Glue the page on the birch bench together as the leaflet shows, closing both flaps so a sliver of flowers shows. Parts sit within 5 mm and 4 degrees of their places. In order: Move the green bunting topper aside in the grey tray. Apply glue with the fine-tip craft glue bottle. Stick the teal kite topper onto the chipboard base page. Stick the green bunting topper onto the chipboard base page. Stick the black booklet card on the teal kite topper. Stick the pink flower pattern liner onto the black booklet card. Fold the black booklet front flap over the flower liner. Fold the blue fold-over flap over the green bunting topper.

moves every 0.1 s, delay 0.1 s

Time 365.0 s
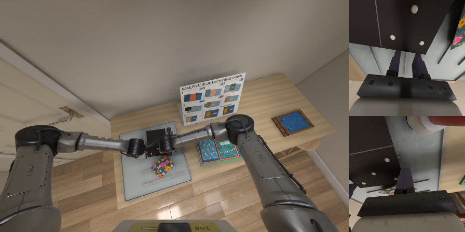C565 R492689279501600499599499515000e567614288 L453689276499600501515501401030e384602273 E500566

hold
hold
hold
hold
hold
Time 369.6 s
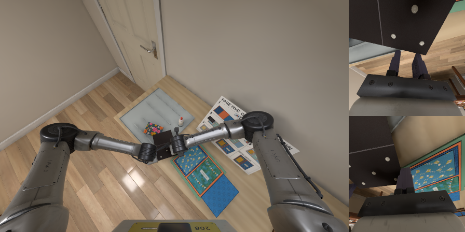C565 R509684278502600500595499531000e581608289 L472684268499600500531501405030e394608278 E500566

R547500495500487500500e540485491 L554500479500487500500
R546505494500487500500e539487489 L555504479500487500500
R545508494499487500500e536488487 L554508479500486499500
R542511494499487500500e533490486 L552511481500487499500
R538513494500488501500e527493486 L547513484501488500500
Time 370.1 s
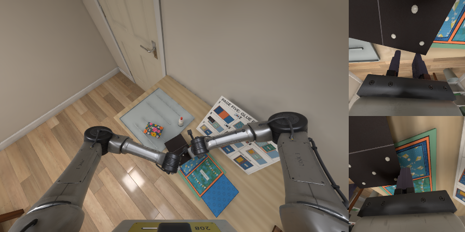C565 R533686276502600499585499552000e602600284 L499686257499600500553500415030e420624279 E500566

R528511495500491501500e522497487 L535511488501491500500
R517508496500494500500e517502488 L523507493500494499500
R506504498 L510504498
hold
L500500502
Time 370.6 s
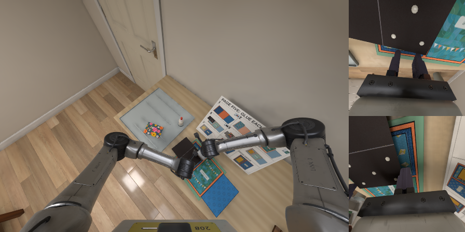C565 R544690274502600500578498562000e612599278 L513690252499600499562500422030e436632275 E500566

R499500498499500501500
hold
hold
hold
R498504499 L499504502
R498508499 L499508502
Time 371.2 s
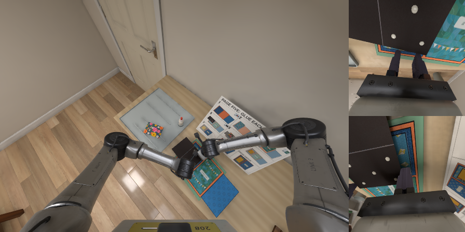C565 R545690274502600500578499562000e612599278 L513690252499600500562500422030e436632275 E500566

R497512499 L498512502
R497514499 L498513502
R498512499 L499512502
R498509499 L499509502
R499506499 L500506502
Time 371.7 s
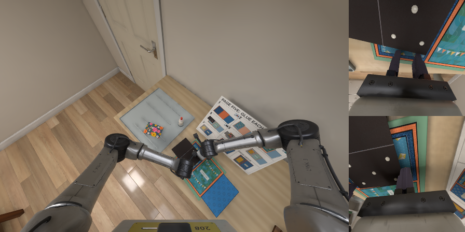C565 R544695274502600500579499562000e611602278 L512695252499600500562500422030e436633274 E500566

L499504502
R499502499
R500501499 L498501501
R501499500 L496500500
R502498501 L494499499
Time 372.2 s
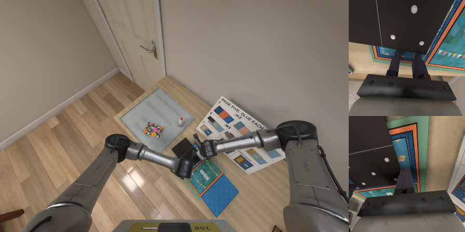C565 R544697275501600500578499562000e610603277 L512697252499600500562500422030e436634273 E500566

R500496501 L493495497
R496496499500500500536 L491492496
R488497495 L486490493
R482499491 L480490490
R479500489e483508507 L477490488
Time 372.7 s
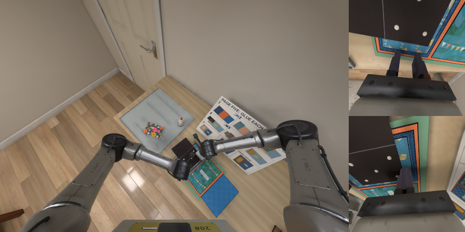C565 R543695274501600500578499562000e610603278 L508694251499600500562500422030e432633274 E500566

R480500489 L478490488
R481500491 L479489489e481499496
R481501490 L479489489
R481501491 L480491489
R484502492 L484492491
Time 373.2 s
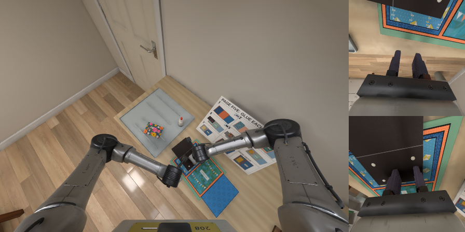C565 R532695269501600500579499562036e601608281 L497688245499600500562500422030e421631273 E500566

R491505496 L490495495
R497507498 L496498498
R500506499
hold
R501504499
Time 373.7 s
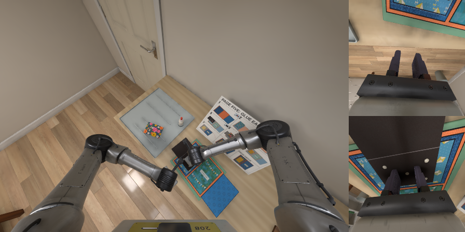C565 R528697266501600500579499562036e597611281 L492686242499600500562501422030e417630272 E500566

hold
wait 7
L499500499
hold
hold
L499500500
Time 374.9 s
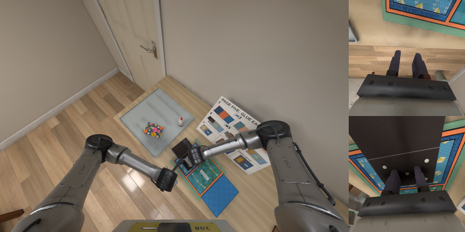C565 R528697266501600500579500562036e598611281 L492686242499600500562500422030e417630272 E500566

hold
R501502499
R501495499
R501487499
R500481500e501488506
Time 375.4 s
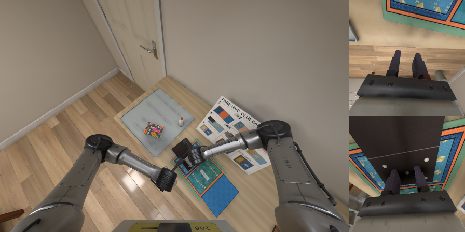C565 R528696266501600500579499562036e598611281 L492686242499600500562500422030e417630272 E500566

R500481501
R500487501
hold
hold
hold
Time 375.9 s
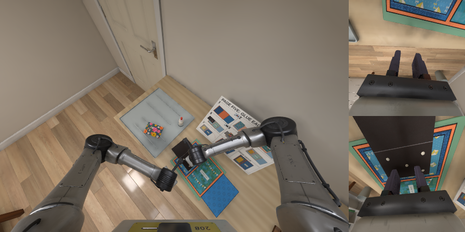C565 R528689266501600500578499562036e599607282 L492686242499600500562500422030e417630272 E500566

hold
hold
R499501500
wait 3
R502497501 L499498505500496500540
R505494502 L496496511500491500540
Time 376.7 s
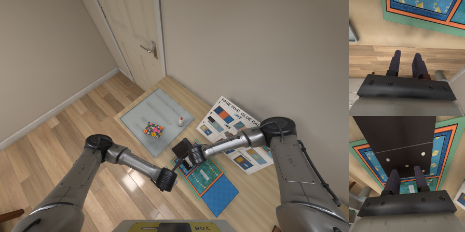C565 R528690266501600500578499562036e599607282 L492686242499600500563500422030e417630272 E500566

R510489504500499500500 L492494521500483500540
R514485505500498500500 L489493528500476500540
R517483506500498500500 L488492534500471500540
R518483507 L487492536500469500540
R519485507500498500500 L486494536500469501538e480496493
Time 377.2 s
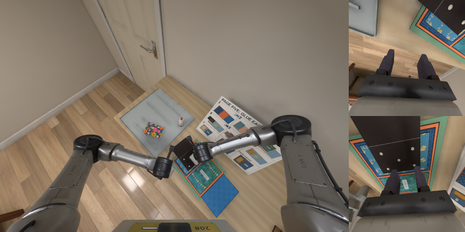C565 R534683269501600500577499564036e605601282 L487682255499600499588500452060e409628271 E500566

R518487507 L486496536500469501500e483498492
R518489507500498499500 L487498536501469500500
R518490506 L487499537501470500500
R518491507500498500500 L486501537500470500500
R518493507e516484493 L487502536500469500500
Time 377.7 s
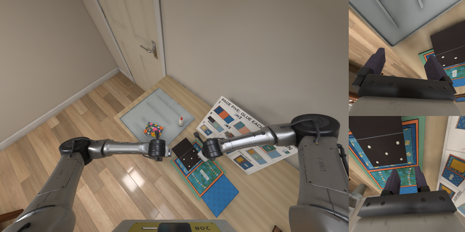C565 R544676272502600500575499566036e614593279 L480681274499600499600501505094e400626268 E500566

R518494507500498500500 L487503536501469500500
R518496507 L487505536501470500500
R518498506500498500500 L487507536500470500500
R518499507500498500500e515497486 L487508536500469500500
R518500507e518501482 L487509536500469500500
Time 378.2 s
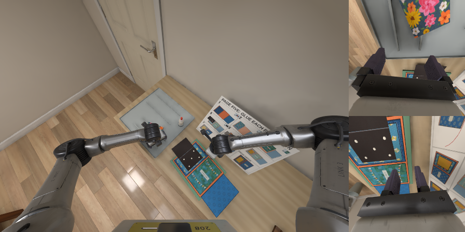C565 R553674276501600500573499569036e622586274 L473683293500600498582501557094e397625266 E500566

R518502506500499500500 L486511536501470500500
R517504506500498500500 L487512534501471500500
R516505507 L488512532500473500500
R512504505500499500500 L491510525500479500500
R508502503 L495507516501487500500
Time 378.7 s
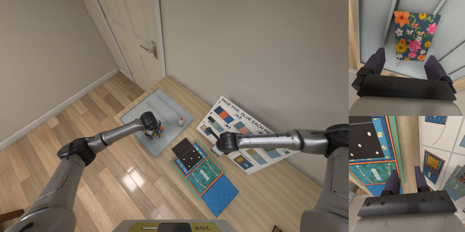C565 R562675279501600500571499570036e629586267 L467689311501600498542501591094e400627266 E500566

R503501501 L498503507501494500500
hold
hold
R500500500
L500501499
L501505499500501501500
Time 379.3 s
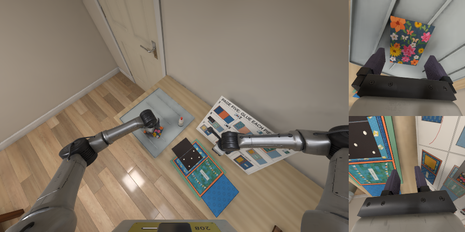C565 R563676280501600500571499571036e630585266 L466690314501600499534501594094e401628267 E500566

L503510499501501501500
L503515499
L502518499
L501514499
L501508500
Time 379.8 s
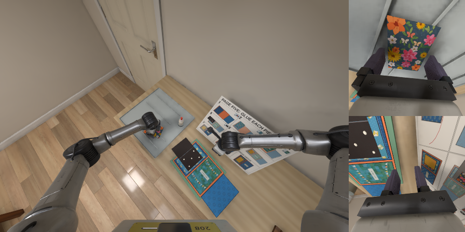C565 R563676280501600500571499571036e630585266 L467697313500600500535500594094e403630266 E500566

hold
L499501500
hold
L500500500500500500497
L500500500500500500496
hold
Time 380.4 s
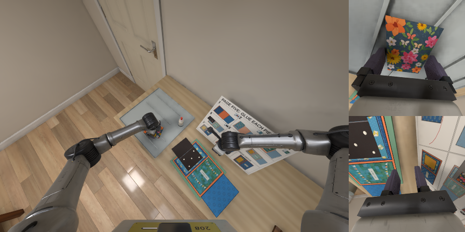C565 R563676280501600500571499571036e630585266 L467698313500600500535500594094e404630266 E500566

L500500500
L500500500500500500497
hold
L500500500500500500497
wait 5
L500496500
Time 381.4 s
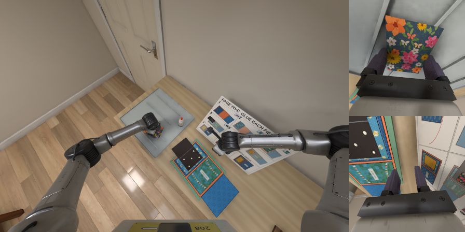C565 R563676280501600500571499571036e630585266 L467698313500600500535500594085e404630266 E500566

L500491500
L500484501
L500480500
L500482500
L500488500
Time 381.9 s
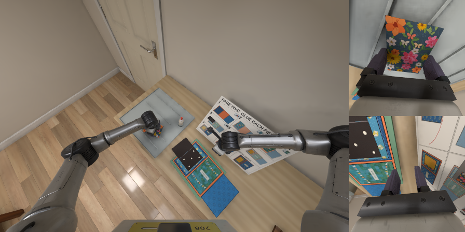C565 R563676280501600500571499571036e630585266 L467691313500600500535500594085e402628267 E500566

L500494500
hold
hold
hold
L504499497500504500500
L509497493500510500500
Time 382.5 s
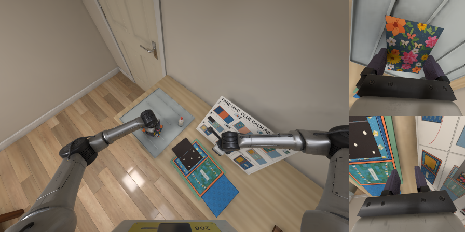C565 R563676280501600500571499571036e630585266 L467689313500600500535500594085e401627267 E500566

L517493486500518500500e505501502
L523490481500524500500
L528490477500528500500
L530491476500530500500
L530492475500531500500
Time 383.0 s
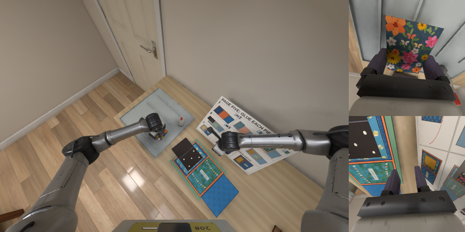C565 R563676280501600500571499571036e630585266 L476685306500600500564500577086e404627269 E500566

L530493475500531500500
L530495475500531500500
L530497476499530500500
L530499475499530500500
L529500475500530500500
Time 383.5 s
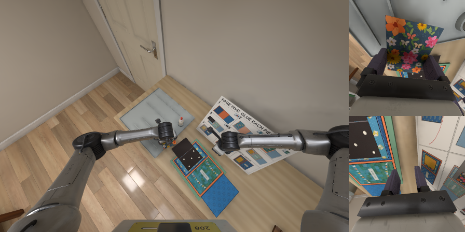C565 R563676280501600500571499571036e630585266 L492682293500600501595500531086e413626274 E500566

L529501476500531500500e525502507
L530503476500531500500
L530505475500531500500
L530506475500530500500
L529507476500530500500
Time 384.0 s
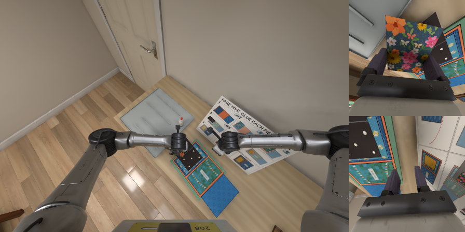C565 R563676280501600500571499571036e630585266 L507684280500600501597500475086e426627279 E500566

L529509476500530500500
L528510476499529500500
L526510478499527500500
L520508484500521500500e523502498
L513506490500514500500
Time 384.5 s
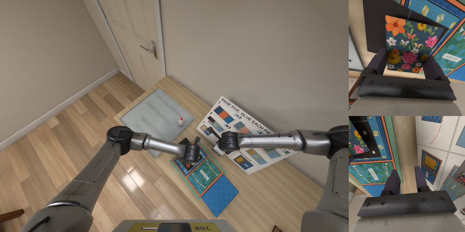C565 R563676280501600500571499571036e630585266 L522688267500600500571500430086e443626281 E500566

L506503495
hold
hold
hold
L500503499500500500490
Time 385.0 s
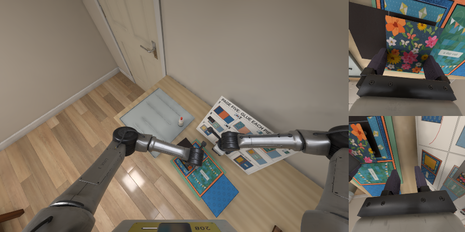C565 R563676280501600500571499571036e630585266 L525690265500600500562500422085e447627280 E500566

L499507499500500500490
L499511500500500500490
L499514500
L499512500
L500509500
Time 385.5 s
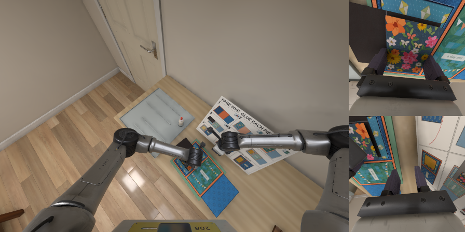C565 R563676280501600500571499571036e630585266 L525695264500600500562500422085e447628279 E500566

L500505501
L500503501500500500510
L500501500
hold
hold
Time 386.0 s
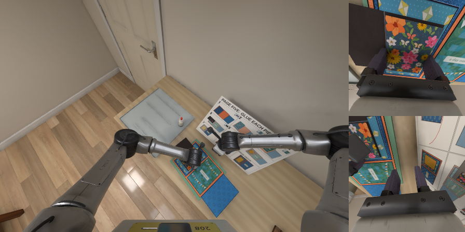C565 R563676280501600500571499571036e630585266 L525697265500600500562500422087e447629278 E500566

hold
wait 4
R500498500 L500498500
R500497500 L500497500500500500470
R500496500 L501496501
R500496500 L502496502
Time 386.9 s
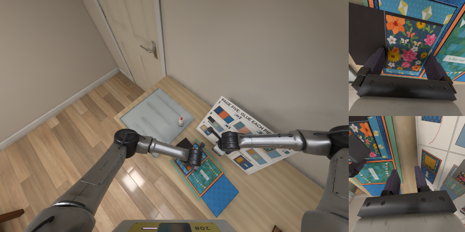C565 R563675280501600500571499571036e630585266 L525696265500600500562500422094e447629278 E500566

L503497502
L503499502
R500500500 L503501503
L504501503
L504501503
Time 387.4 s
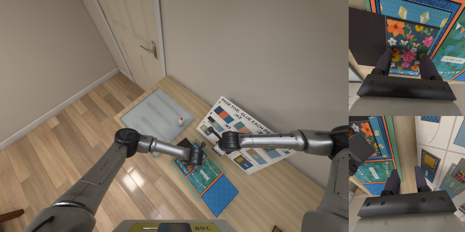C565 R563674280501600500571499571036e631585266 L526695266500600500562500422064e448628279 E500566

L503501502
L502504501
L501506500
L500506500
L500504500
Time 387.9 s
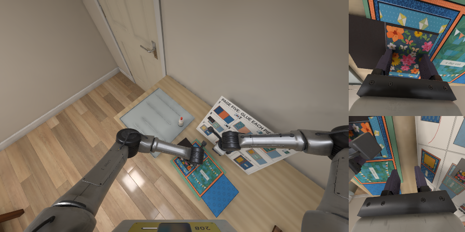C565 R563674280501600500571499571036e631584266 L527697266500600500562500422064e450629278 E500566

L500504500
hold
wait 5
L499496500
L499487500
L500480501
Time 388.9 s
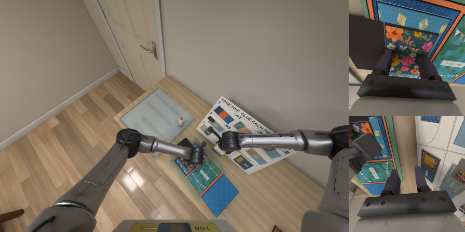C565 R563674280501600500571499571036e631585266 L527697266500600500562500421064e450628278 E500566

L500481501e497495505
L500488500
hold
hold
hold
